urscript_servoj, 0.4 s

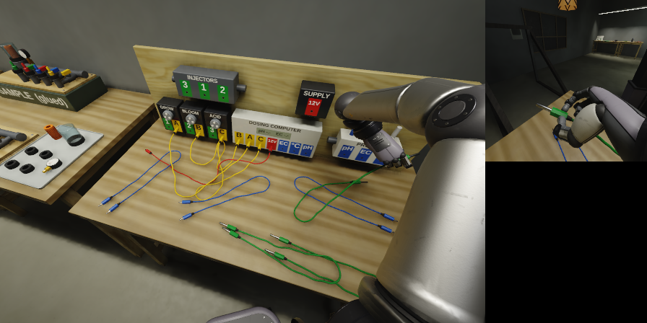R joints 141 32 -5 80 116 101 23, 378 -495 222, -10 -73 -67, -99 14 0, 4, tips 14 27 91, 17 48 93, 6 38 52, -9 37 46. Torso joints 711. Base. Head -12 48. Camera 128 -19 602, 66 -14 -74, -21 -98 0
servoj([2.4620, 0.5572, -0.0819, 1.4041, 2.0191, 1.7645, 0.3961])
rq_move(244)
set_thumb([0.014, 0.027, 0.091])
set_index([0.017, 0.048, 0.093])
set_middle([0.006, 0.038, 0.052])
set_ring([-0.009, 0.037, 0.046])
set_torso([0.711])
set_base([0.000, 0.000, 0.0000])
set_head([-0.2086, 0.8362])

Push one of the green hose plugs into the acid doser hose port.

servoj([2.4604, 0.5508, -0.0796, 1.4101, 2.0212, 1.7666, 0.4067])
rq_move(253)
set_thumb([0.015, 0.040, 0.084])
set_index([0.018, 0.035, 0.084])
set_base([0.018, 0.040, -0.0262])
